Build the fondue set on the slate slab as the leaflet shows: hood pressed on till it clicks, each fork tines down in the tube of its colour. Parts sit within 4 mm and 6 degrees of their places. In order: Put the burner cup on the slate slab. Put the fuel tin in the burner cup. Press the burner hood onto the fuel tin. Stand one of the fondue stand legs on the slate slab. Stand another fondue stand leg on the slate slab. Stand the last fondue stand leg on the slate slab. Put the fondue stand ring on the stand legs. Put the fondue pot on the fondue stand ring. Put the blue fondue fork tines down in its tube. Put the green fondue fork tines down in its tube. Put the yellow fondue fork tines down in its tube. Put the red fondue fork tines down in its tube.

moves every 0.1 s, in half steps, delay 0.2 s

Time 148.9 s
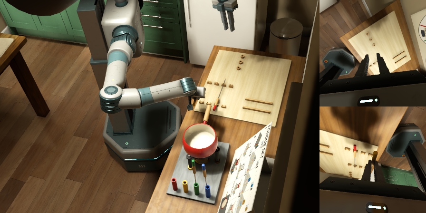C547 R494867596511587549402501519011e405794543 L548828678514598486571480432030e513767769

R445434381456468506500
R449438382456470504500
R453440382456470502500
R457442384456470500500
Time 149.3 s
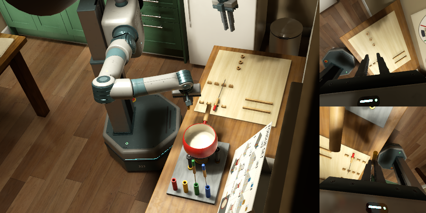C547 R486857577502596529400501502011e400782547 L548828678514598486571480432030e513767769

R461442384456470498500
R465444384456470496500
R469444382456470494500
R473444382456468492500
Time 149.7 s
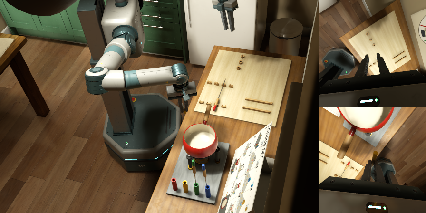C547 R480848558500600506401501486011e395773550 L548828678514598486571480432030e513767769

R475444380456468490500
R479444378456470488500
R483444378458470486500
R485444374458470486500
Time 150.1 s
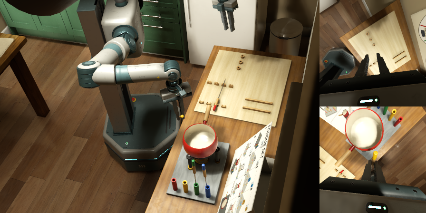C547 R476840539506599484405501469011e387768554 L548828678514598486571480432030e513767769

R489444372458470484500
R493446368460470482500
R497446362460470480500
R499448358462470478500
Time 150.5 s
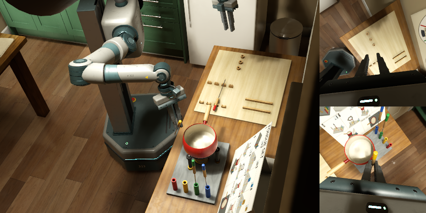C547 R475831519519592466411501454011e378768557 L548828678514598486571480432030e513767769

R503452352462472476500
R505460350464472476500
R507476358468476478500
R509494372474480480500
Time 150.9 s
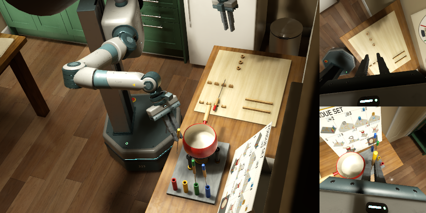C547 R475824496536581453420501440011e371774557 L548828678514598486571480432030e513767769

R507516406480484484500
R507530440486488488500
R502526472
hold
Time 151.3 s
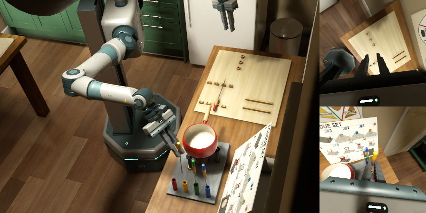C547 R477825479548571449427500432011e369781555 L548828678514598486571480432030e513767769

R500504500
hold
hold
hold
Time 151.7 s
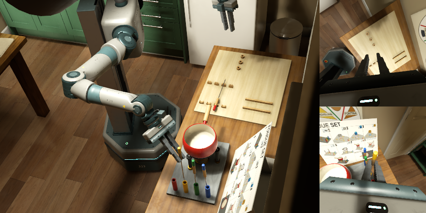C547 R477828478550569448428500431011e369782554 L548828678514598486571480432030e513767769

R498506502
R496512502
R496520502
R498526502
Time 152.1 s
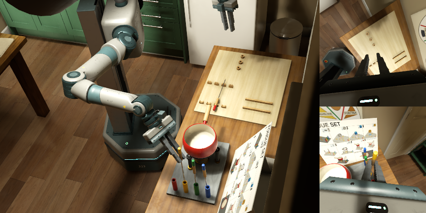C547 R477829477550570448428500431011e369783554 L548828678514598486571480432030e513767769

R498540502
R498556502
R498572502
R498582502
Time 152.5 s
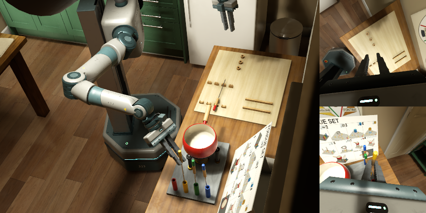C547 R477835477550569448428500431011e369784554 L548828678514598486571480432030e513767769

R498576502
R498560504
R498536504
hold
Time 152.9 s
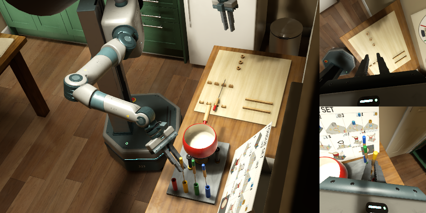C547 R477847477550569448428500431011e369786553 L548828678514598486571480432030e513767769

R498504502
hold
hold
hold
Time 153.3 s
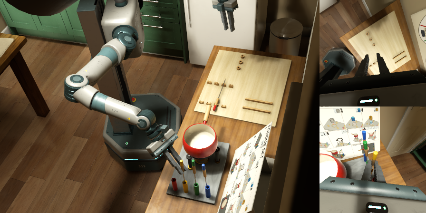C547 R477849477550570448428500431011e370786553 L548828678514598486571480432030e513767769

R498496502498502500537
hold
hold
R498496502500500500500
hold
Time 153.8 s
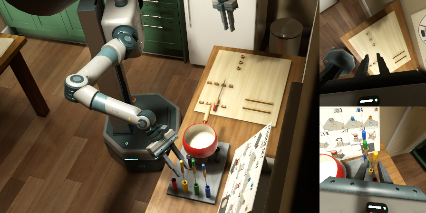C547 R477849477549569447427500431048e370786553 L548828678514598486571480432030e513767769

hold
hold
hold
R490476512
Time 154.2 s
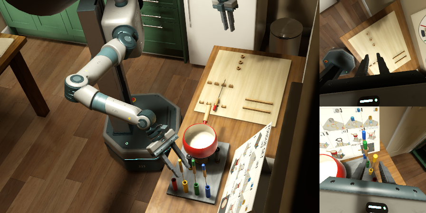C547 R477849477549569448427500431048e370786553 L548828678514598486571480432030e513767769

R478452524
R464420540502502502500
R457400558504506504500
R463396582510512508500
R477406604514518510482
